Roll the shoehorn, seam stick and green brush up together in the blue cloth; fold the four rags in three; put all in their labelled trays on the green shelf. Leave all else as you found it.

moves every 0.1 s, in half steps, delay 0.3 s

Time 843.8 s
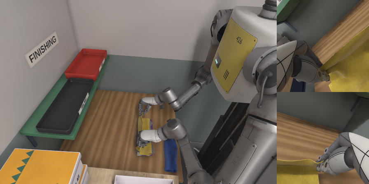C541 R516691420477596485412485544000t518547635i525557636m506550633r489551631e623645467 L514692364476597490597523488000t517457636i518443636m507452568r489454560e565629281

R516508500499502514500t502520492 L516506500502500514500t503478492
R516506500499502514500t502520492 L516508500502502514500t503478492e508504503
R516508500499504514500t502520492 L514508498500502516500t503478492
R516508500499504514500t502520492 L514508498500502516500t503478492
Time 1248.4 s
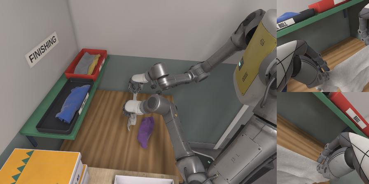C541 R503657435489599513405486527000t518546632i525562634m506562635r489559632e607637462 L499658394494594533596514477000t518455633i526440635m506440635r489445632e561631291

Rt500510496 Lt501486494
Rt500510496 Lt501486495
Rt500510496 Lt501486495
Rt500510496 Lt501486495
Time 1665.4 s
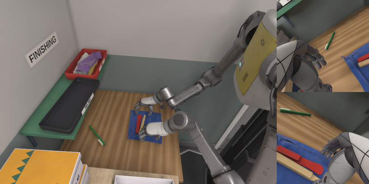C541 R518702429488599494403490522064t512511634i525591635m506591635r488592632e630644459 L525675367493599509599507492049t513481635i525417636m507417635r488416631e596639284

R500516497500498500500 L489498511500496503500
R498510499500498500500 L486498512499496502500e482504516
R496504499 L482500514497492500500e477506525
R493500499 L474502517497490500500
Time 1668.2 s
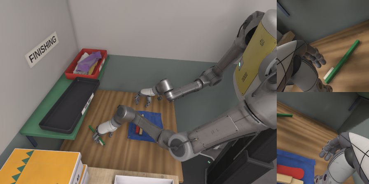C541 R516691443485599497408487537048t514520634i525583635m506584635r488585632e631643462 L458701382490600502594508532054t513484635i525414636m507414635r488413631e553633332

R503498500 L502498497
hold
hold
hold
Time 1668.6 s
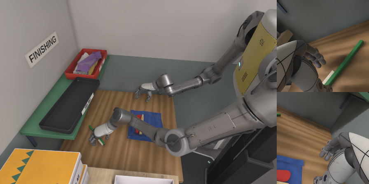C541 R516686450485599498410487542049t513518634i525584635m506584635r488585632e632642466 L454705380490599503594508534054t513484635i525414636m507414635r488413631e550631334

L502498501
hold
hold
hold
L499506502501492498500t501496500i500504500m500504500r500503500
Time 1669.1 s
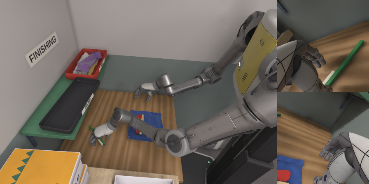C541 R517686450485599498410487542049t513518634i525584635m506584635r488585632e632642465 L454704380490599503594509534054t513484635i525414636m507414635r488413631e550631334

L498516503502482497500t501494499i500502500m500501500r500505500
L498518503502478497500t501485498i500507499m500504499
L499518502501480496500t500498500i500503500m500503500r500501500
L502514501500488497500t500498500i500503500m500502500r500501500
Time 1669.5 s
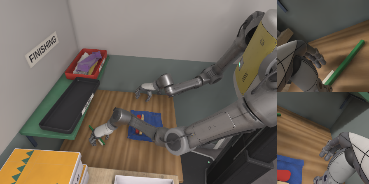C541 R517686450485599498410487542050t513518634i525584635m506584635r488585632e632642465 L454706381490599503592508537050t513482635i525416636m507416635r488415631e550631336

L503512500t499505500i500499500m500501500
L504512498m500501500
L502510497
hold
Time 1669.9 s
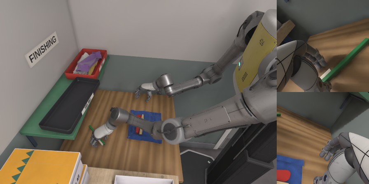C541 R516686450485599498410487542050t513518634i525584635m506584635r488585632e632642465 L453710381492600503588505548041t514476634i525420635m507418635r488418631e548628344

hold
R500498500 Lt500501501
hold
Lt500500501i500501500m500502500r500501500
Lt500499500m500501500r500503500
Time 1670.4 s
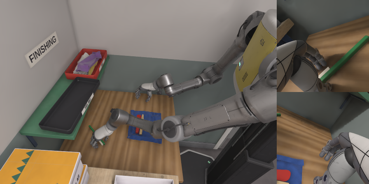C541 R517686450485599498410487542050t513518634i525584635m506584635r488585632e632642465 L454712381492600503588505548043t514479633i525419635m507419635r488418631e547627346

Lt500493499i500503500m500502500r500505500
L503502500500500503500t501488498i500506499m500503499
Lt501488498i500506499r500504500
L502500497t501487497i500507499m500504499
L502498497498500503500t500493499m500503500r500504500
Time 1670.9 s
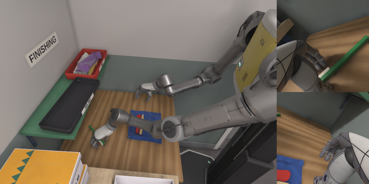C541 R517686450485599498410487542050t513518634i525584635m506584635r488585632e632642466 L453712381493600503588505548039t514476634i525421635m507421635r488422631e547627346

Lt500493499i499505500m500504500
Lt499493499i499506499m500503500r500503500
Lt500491498i499508499m500505500
L502498497499498502500t500491497i500509498r500504500
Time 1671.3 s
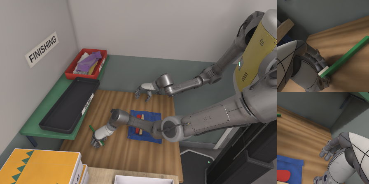C541 R516686450485599498410487542050t513518634i525584635m506584635r488585632e632642466 L453712381491600502588507547022t516464632i525427634m507426634r488427631e547627346

Lt500491498m500504500r500504500
L503498500499500502500t500490497i499510497m500504499r500504500
Lt500490497
Lt500489497i499510498r500502500
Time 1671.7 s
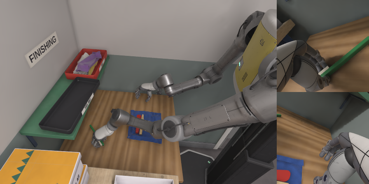C541 R517686450485599498410487542050t513518634i525584635m506584635r488585632e632642466 L453712381490599502587508548017t517463632i525428635m507430635r488430631e548627347

Lt500489497
Lt500489497
Lt500488496i499511497m499504499r500502499
Lt500488496
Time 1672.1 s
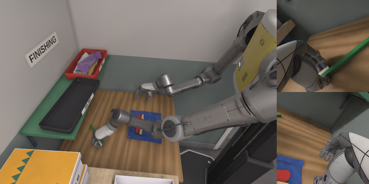C541 R517686450485599498410487542050t513518634i525584635m506584635r488585632e632642466 L453712381490599501587509548017t516463633i525429635m507431635r488433631e548627347

Lt500488496
Lt500488496m500504499r500501500
Lt500488496
Lt500488496
Lt500488496
Lt500488496i498511497
Lt500488496
Lt500488496
L504496498t500488496
L504490498t500488496
L504486498t500487496m500503499
L504486498t500487496i499510497
L505486497t500487496
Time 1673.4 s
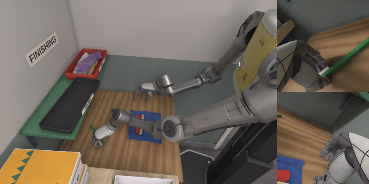C541 R516686450485599498410487542050t513518634i525584635m506584635r488585632e632642466 L454712381490599501587509548017t516463633i525430635m506431635r488433631e548627347

L504486498t500487496
L506484499t500487496
L504484501t500486496
L504488498t500486496
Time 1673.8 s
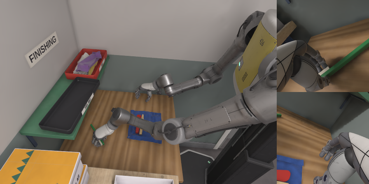C541 R516686450485599498410487542050t513518634i525584635m506584635r488585632e632642466 L454710381490599501587509548017t516464633i525430635m506432635r488434631e549628344

Lt500486496i499511497
Lt500486495
Lt500486495
Lt500486495
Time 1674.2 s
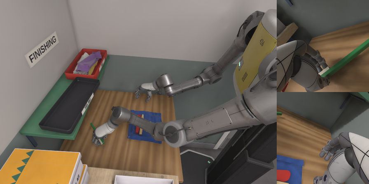C541 R516686450485599498410487542050t513518634i525584635m506584635r488585632e632642466 L454707381490599501587509548017t516464633i525430635m506432635r488434631e549629342

R503498500 L509494502502504501500t500486495
R505496504499502502500 L522486505502508501500t500486495
R507494508499504502500 L532480505500512500500t500486495e517518462
R508492509500504500500 L536480506500514500500t500486495
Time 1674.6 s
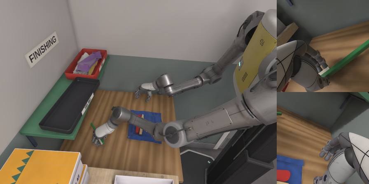C541 R516686450485599498410487542050t513518634i525584635m506584635r488585632e632642466 L454707381490599501587509548017t516464633i525430635m506432635r488434631e549629342

R508492509500504500500 L537482509500514500500t500486495
R508494509500504500500 L537484509500514500500t500486495
R508494509500504500500 L539486513500514500500t500486495
R507494508500504500500 L540488511500514500500t500486495
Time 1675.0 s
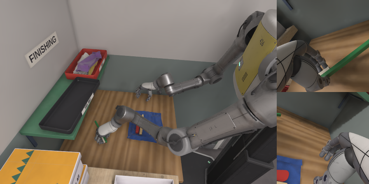C541 R517686451484599498411487544050t513518634i525584635m506584635r488585632e633642466 L460704382489599502591509541017t516464633i525430635m506432635r488434631e554633335

R507494508500504500500 L540490511501514498500t499486496
R507494508500504500500 L541494512501514498500t499486496
R505494507 L544494515500516500500t499486495
R505496504500502500500 L548496517500516500500t500485495
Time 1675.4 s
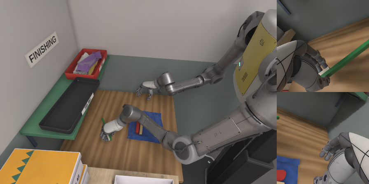C541 R519685453484599498412487546050t513518634i525584635m506584635r488585632e634642466 L468701385489599503594509532017t516464633i525430635m506432635r488434631e559637329

L551500520500518500500t499485495
L555500523500518500500t499485495
L559500526501518498500t499486495e522508482
L560498527501518498500t499485495e520506485
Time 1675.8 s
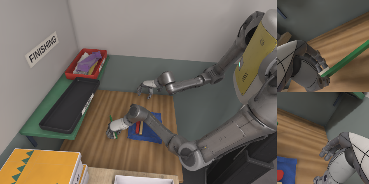C541 R519684455484599498413487548050t513518634i525584635m506584635r488585632e635643466 L475700387490599504597509522017t516464633i525430635m506432635r488434631e565640325

L560500527500518500500t499485495r500500501e523508487
L560500527500518500500t499485495e523508490
L557502525501518498500t499485495r500501500
L553500524501518498500t499486495r500503499
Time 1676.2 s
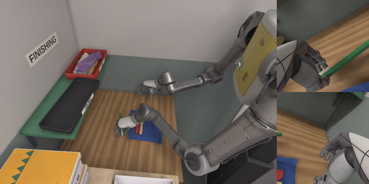C541 R520684455484599498413487548050t513518634i525584635m506584635r488585632e635642466 L488700393491599505599509508017t516464633i525430635m506432635r488434631e570642321

L546500519500518500500t499485495
L539500515500518500500t499485495r500502500
L533502510501516498500t499485495
L528506507501512498500t499485495
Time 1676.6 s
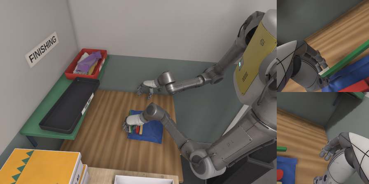C541 R520684455484599498413487548050t513518634i525584635m506584635r488585632e635642466 L500701399492599506600509495017t516464633i525430635m506432635r488434632e575643319

L523508503501508498500t499485495
L520510500500506500500t499485495
L517512501502506501500t499485495
L513514500502506501500t499485495
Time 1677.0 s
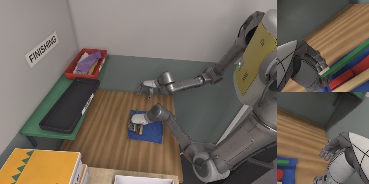C541 R519684455484599498413487548050t513518634i525584635m506584635r488585632e635642466 L507701402493599507598508484017t516464633i525430635m506432635r488434632e577644316

L508510499501506498500t499485495
L506504499t499485495
L503500500t499485495
Lt499485495
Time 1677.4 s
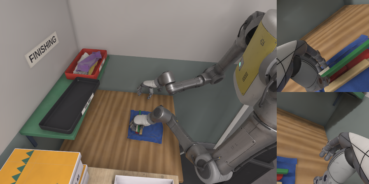C541 R520684455484599498413487548050t513518634i525584635m506584635r488585632e635642466 L511704402493599508597509479017t516464633i525430635m506432635r488434632e579644315

L501498498t499485495
Lt499485495
Lt499485495
L500498497t499485495
Lt499485495
Lt499485495
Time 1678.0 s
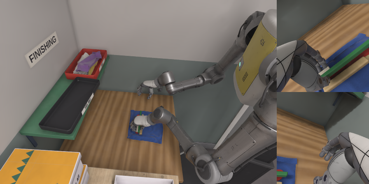C541 R519684455484599498413487548050t513518634i525584635m506584635r488585632e635642466 L511705402494599508597508478017t516464633i525430635m506432635r488434632e579644314

Lt499485495
L503498500499500502500t499485495m500502500
Lt499485495
L502504497t499485495e494498498
L501510496t499485495
L501514496t499485495
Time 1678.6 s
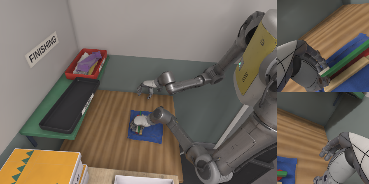C541 R519684455484599498413487548050t513518634i525584635m506584635r488585632e635642466 L511705402494599508597508478017t516464633i525430635m506431635r488434632e579644314

L502512497t499485495
L502508497t499485495
Lt499489496i498509497
L502502497t500496499i499503499m500501500r500501500
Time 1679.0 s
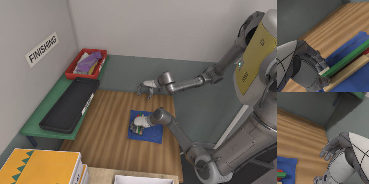C541 R519684455484599498413487548050t513518634i525584635m506584635r488585632e635642466 L511707402493599508597508478017t516464633i525430635m507431635r488434632e579644314

Lt500501500i501500500m500499500r500499500
Li501499500
Lt500501500m500499500r500499500
Lt500501500i500499500m500499500r500499500
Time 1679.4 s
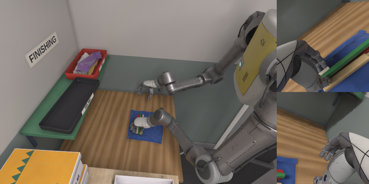C541 R520684455484599498413487548050t513518634i525584635m506584635r488585632e635642466 L511708401493599508597508478017t516464633i524430635m507431635r488434632e579644314

Lt499504500i500497500m500497500r500497500
Lm500497500r500497500
Lt499505501
Lt499505501i500501500
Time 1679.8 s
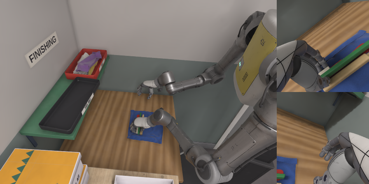C541 R520684455484599498413487548050t513518634i525584635m506584635r488585632e635642466 L511708401493599508597508478020t516465633i526428636m507430636r488432632e579644314

hold
Lt499505501
Lt499506501i500499500m500499500r500499500
L503498500t498510502m500497500r500495499
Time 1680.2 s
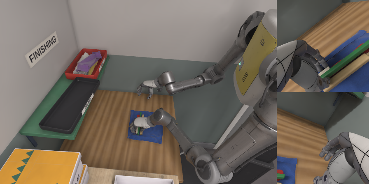C541 R519684455484599498413487548050t513518634i525584635m506584635r488585632e635642466 L511708401493599508597508478024t516466633i526425636m507427636r488429632e579644314

L503494500t498512502i499498500r500494499
L503486500t498511502
L502476497t499508501
L501468498t500499500
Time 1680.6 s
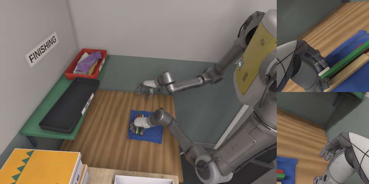C541 R520684455484599498413487548050t513518634i525584635m506584635r488585632e635642466 L511708401493599508597508478026t516468633i526426636m507426636r488429632e579644314

L501466498t501495499
L501478498
hold
hold
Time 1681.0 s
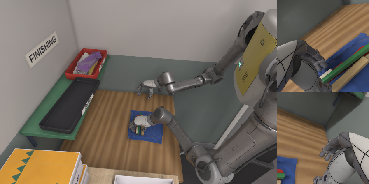C541 R519684455484599498413487548050t513518634i525584635m506584635r488585632e635642466 L511703401493599508597508478040t513480635i525424636m507424636r488423632e579644313

R483514489498492499500t500501500i500499500m500498500r500498500 L489502494501494498500t500499500
R468530480498486496500t501504500i500495500m500495500r500494500 L477504487501490498500
R459538475499482494500m500495500 L470506484500488497500e481496508
R459538475498482496500t501504500i500496500m500495500r500494500 L470506484500488497500
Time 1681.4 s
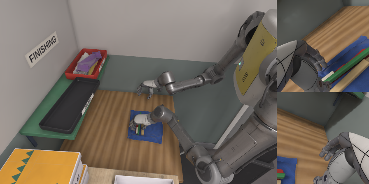C541 R519684455484599498413487548050t513518634i525584635m506584635r488585632e635642466 L511701401493599508597508478035t514475634i525424636m507424636r488423632e579644313

R459536475498482496500t501503500i500496500m500496500 L470504484500488497500
R460536473498482496500t500503500 L471504485500488497500
R461536475498484496500t500501500i500499500m500499500 L472504483500488497500
R460536476498484496500t500507499i500497499m500498499e444484499 L472506483500488497500
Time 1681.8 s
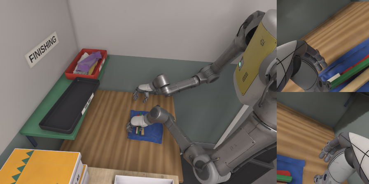C541 R512691451488599496408491538040t514522634i525579635m506578635r488578632e627641466 L505702398495600508599506486034t514475634i525424636m507424636r488423631e576643314

R459536475498482496500t500501500i500499500m501500500 L471506485498488499500
R462532477498484496500t500504500i500498500m500499500 L473504486498490499500
R478520485498490499500t500498501i500501501m500501501 L483502489498494499500
R494504495
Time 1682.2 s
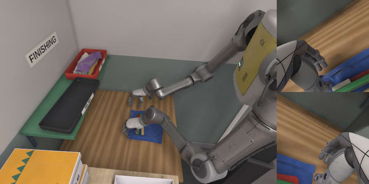C541 R504699446492599494404494528035t514524634i525576635m506576635r488576632e616639465 L500704395496600507600504493034t514475634i525424636m507424636r488423632e574643316

hold
hold
hold
hold
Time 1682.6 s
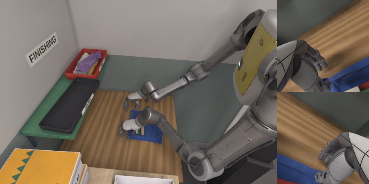C541 R498705442495600492402497519032t515527634i525575635m506576636r488576632e609637464 L495705393498600506600503499034t514475634i525424636m507424636r488423632e572642317

L500500500
R501498498
L502498501
hold
